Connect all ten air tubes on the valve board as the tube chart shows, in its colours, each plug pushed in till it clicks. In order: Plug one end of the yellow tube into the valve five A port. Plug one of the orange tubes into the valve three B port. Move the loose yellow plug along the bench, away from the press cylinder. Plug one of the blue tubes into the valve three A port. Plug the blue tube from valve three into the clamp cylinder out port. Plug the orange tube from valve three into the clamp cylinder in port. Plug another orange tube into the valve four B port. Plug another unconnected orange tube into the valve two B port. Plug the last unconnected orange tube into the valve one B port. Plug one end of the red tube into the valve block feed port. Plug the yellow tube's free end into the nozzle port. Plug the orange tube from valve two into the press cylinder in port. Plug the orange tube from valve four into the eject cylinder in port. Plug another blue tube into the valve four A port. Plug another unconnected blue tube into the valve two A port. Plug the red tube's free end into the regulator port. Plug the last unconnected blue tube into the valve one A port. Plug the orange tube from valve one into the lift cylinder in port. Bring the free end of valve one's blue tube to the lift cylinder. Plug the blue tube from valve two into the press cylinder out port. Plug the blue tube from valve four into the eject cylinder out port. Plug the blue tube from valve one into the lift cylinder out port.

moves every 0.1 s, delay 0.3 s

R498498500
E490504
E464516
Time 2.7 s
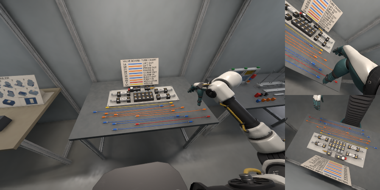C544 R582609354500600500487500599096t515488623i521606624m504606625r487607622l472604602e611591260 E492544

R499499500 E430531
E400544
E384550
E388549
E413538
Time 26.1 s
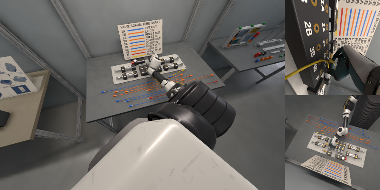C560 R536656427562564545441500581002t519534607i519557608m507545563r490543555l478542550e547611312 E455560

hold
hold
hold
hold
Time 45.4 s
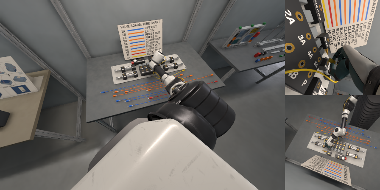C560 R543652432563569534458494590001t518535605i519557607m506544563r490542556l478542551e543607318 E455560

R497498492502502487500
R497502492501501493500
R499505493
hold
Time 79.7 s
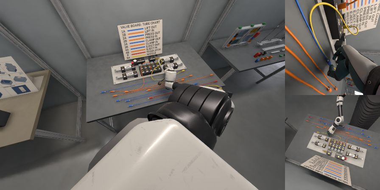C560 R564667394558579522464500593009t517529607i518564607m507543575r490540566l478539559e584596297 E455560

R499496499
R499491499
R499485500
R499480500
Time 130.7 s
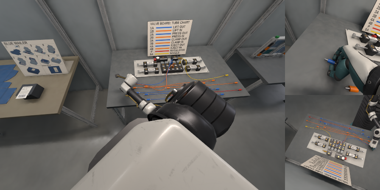C560 R463673379466594504514500599009t518529606i518565607m507544571r490541561l478540555e521627285 E455560

Rt500505500
Ri500496500l501499503
Ri500495500
hold
Rt500499499i500499499m500500499
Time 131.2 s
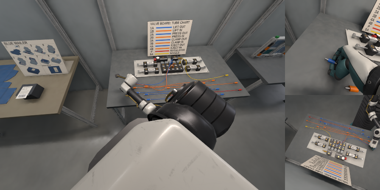C560 R463673379466594504514500599003t518534606i518561608m507543574r490540566l479539559e521627285 E455560

Rt500501498i500498498m500500497r500500497l500500498
hold
Rt500502500i500498500m500500497r500500497l500500497
Rm500500497r500500497
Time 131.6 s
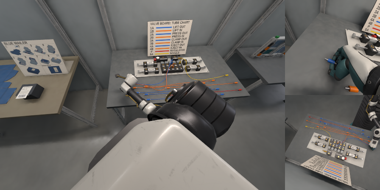C560 R464673379466594504514500599003t518533606i518559607m507543573r490541565l479539559e521627285 E455560

R499499499m500500497l500501498
Rr500501498
Rt500502499
hold
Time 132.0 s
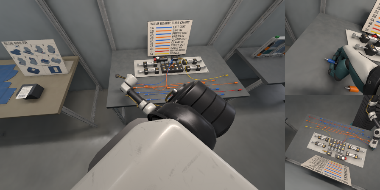C560 R463673379466594505514500599003t518533606i518559608m507543569r490541561l479540556e521627285 E455560

hold
R499493499t501506497i501494497
R499485499500500499500t501513494i502488494m500501499l500500499
R499472499501499496500t502517491i503484491m500500498r499501498l500501498
R501462500501498493500t501512494i502489494m500500497r499500497
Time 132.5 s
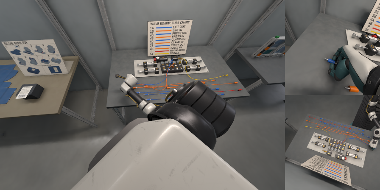C560 R463673379466594505514500599002t518534606i518559608m507543569r490541560l479540555e521627285 E455560

R509454502501497490500t501508497i501491496m500500497r500501497l500501498
R520452506501497487500t502509496i502490495m500500497r500501497l500501498
R534459509501496484500t502512494i503488493m500501498
R544469512501495483500t502514492i503486492m500501498l500500499
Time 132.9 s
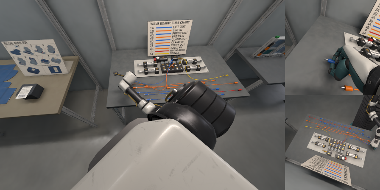C560 R464662379471596505513499599001t518535605i518558607m507544566r490542558l478541553e520626286 E455560

R552480513501495482500t502516491i501485490
R554485513501495481500i497486491
R554489510501495480500t503511494i501490494m500501499r500501499l500500499
R554490508501494480500t502509496i501492496
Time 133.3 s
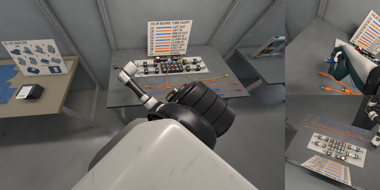C560 R479649383491599505506495600001t517535606i522557607m507545563r490543556l478542551e528624294 E455560

R553492505501494480500
R553493504501494480500t502509495l501500500
R554495502501495480500
R554496501501495480500
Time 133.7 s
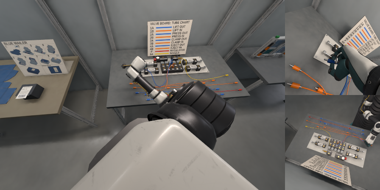C560 R501645387517598507497494600001t518535606i519558608m507546562r490543555l477542550e543620299 E455560

R554497504501495480500
R552496509501494480500
R540495524501494481500
R525493539501495482500
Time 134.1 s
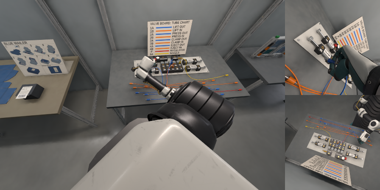C560 R523643388541590510489494599002t518535606i518558608m507546562r490544555l478542550e561613300 E455560

R510492547502495483500
R501494546502496484500t501512494i502490494m500499501
R497510533501496486500t502514493i503488493
R497526518501497489500t502516491i503486491
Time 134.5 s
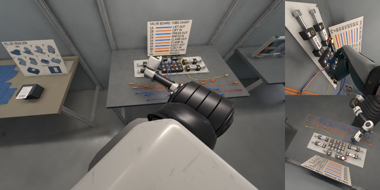C560 R538641399562577515480497598002t518535606i518558608m507546562r490544555l478542550e560610306 E455560

R498532506501497493500t502517490i502484490
R498524502t503519488i501482488
R498513500501499499500t503518489i502483489
Rt503514492i502487492m500501499
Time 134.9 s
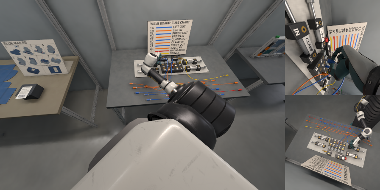C560 R539646410573565518476501597001t518535606i521557607m507545563r490544555l478542550e547614308 E455560

Rt502509495i502491495m500501498l500501499
Rt501508496i501492496m500500499
Rl501500500
Rl500499501
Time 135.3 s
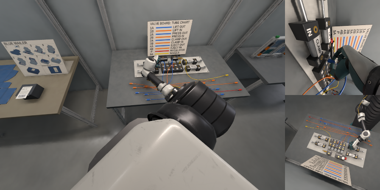C560 R538652411574564519475500597001t519535606i518558607m507545562r490544555l478542550e545615308 E455560

hold
R500499499
R501502500
R501504500
R500505499
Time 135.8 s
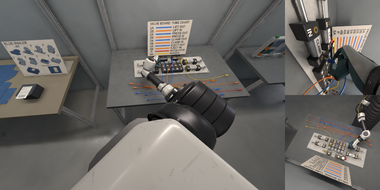C560 R538652411574564520475500597001t519535606i518558608m507545562r490544555l478542551e545615307 E455560

R498504498
R497503497
R497502497
Rt501511494i502490494m500500501l501500500
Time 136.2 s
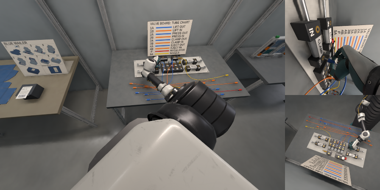C560 R539654411574564519475500597001t519535606i518558608m507545562r490544555l477542551e544615307 E455560

Rt502513493i503488493
Rt502515492i503486491
Rt502517491i501484490
Rt502518489i498481486
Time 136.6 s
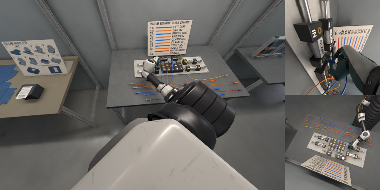C560 R538654411574564520474500597001t518535606i519558607m507545562r490544555l478542551e544616307 E455560

Rt504518490i502482488
Rt504513493i502486491m500500499
R498499498t503509496i501490495m500501498r500500499l500501499
R495499498t502506498i501493497m500500499
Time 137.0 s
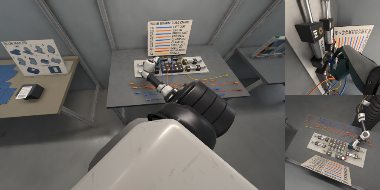C560 R538655411574564520475500597001t517536605i519558607m507545563r490544555l478542551e544616307 E455560

R492499498t502507497i502492496
R491500498t502508496r500500501l501499501
R492501499t502509496i502491495m500500501
R495504499i501490494
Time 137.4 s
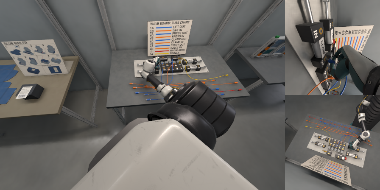C560 R537655411574564520475500597002t518535606i518558608m507546561r490544555l478543550e543616307 E455560

R498504499t500511495i501488494
Ri502489494
R499501499
hold
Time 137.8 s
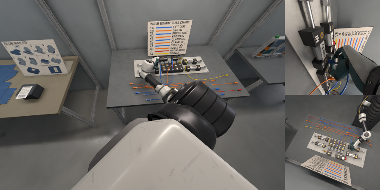C560 R535655411574564520475500597002t518535606i518558608m507545562r490543556l478542551e541617307 E455560

hold
R500501498
R500502498t502516491i503484490m500500501
R500505497t503520488i504480487
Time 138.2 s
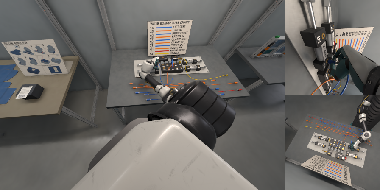C560 R535656411574564520475500597001t517535606i518558608m507545562r490544556l478542551e540617307 E455560

R500508497t503521487i504480486
R500511497
R500513497
R500514497
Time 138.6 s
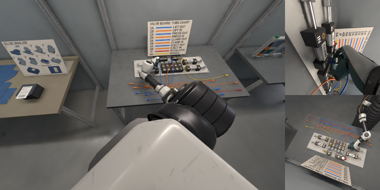C560 R535656411574564520474499597001t516535606i519558608m507545563r490544556l478542551e540617307 E455560

R501515497
R500515497
R500517496
R499517496
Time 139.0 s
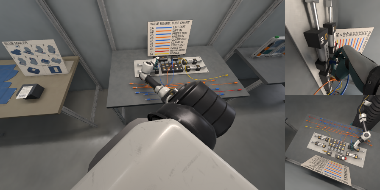C560 R535658411574564521474499597001t514536605i519559609m507545563r490544556l478542551e540617307 E455560

R499516496
hold
hold
R500506497t507520489
